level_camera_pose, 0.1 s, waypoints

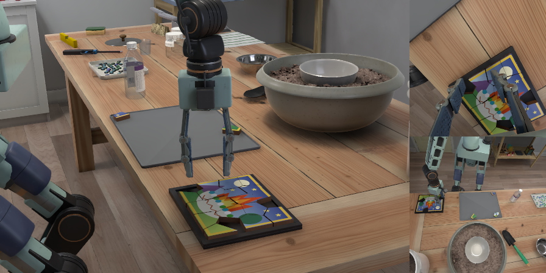R -8 455 1012, 0 100 -1, 100 0 1, 58. Base. Camera 510, -1 37 93, 100 3 0
R498614503500600499600500501058 B500500500

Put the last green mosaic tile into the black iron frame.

R503609527500600500592500539054
